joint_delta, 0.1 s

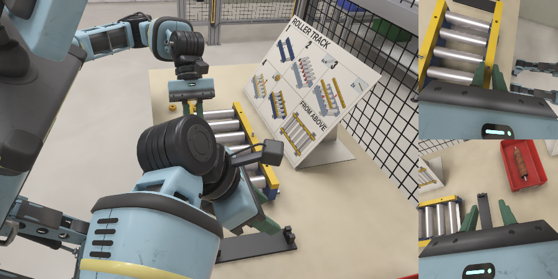R joints 121 50 -66 124 -116 91 62, 555 -205 175, 64 7 -76, 11 -99 0, 46. L joints 116 53 -73 121 -77 63 -19, 462 102 107, 6 -64 -77, -100 -9 0, 18. Torso joints 295. Base. Camera 425 -473 564, 10 76 -65, 99 -10 4

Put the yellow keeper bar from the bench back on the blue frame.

L496502499503497497500492 B500500500
